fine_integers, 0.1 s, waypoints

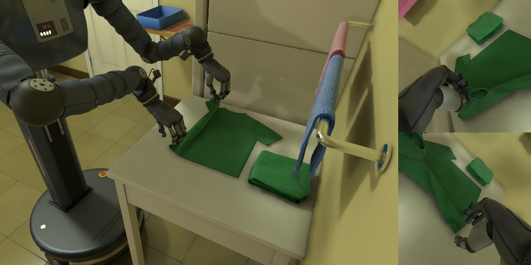R 471 72 850, 0 -1 -100, 99 14 0, 37, tips 15 21 125, 21 73 125, 4 73 125, -12 73 122, -27 76 109. L 528 287 909, 0 0 -100, -100 0 0, 0, tips 16 -46 121, 23 -58 125, 5 -56 124, -12 -53 122, -27 -55 109. Base. Camera 874 -523 1422, -36 71 -61, 88 47 4
47138,7214,85019,20555,23692,-48,3714,1496,2081,12451,2092,7314,12505,365,7276,12538,-1234,7328,12171,-2707,7585,10938,52757,28664,90879,22195,-22202,-41,0,1632,-4608,12122,2317,-5824,12500,463,-5611,12376,-1222,-5318,12164,-2720,-5507,10938,0,0,0

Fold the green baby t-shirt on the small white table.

47253,7202,84967,20610,23637,-16,3700,1512,2066,12457,2089,7322,12503,368,7284,12535,-1231,7336,12168,-2701,7605,10938,52741,28667,90882,22213,-22213,5,0,1938,-7024,10765,1966,-4076,11775,452,-4998,12098,-1223,-5311,12165,-2753,-5578,10938,0,0,0
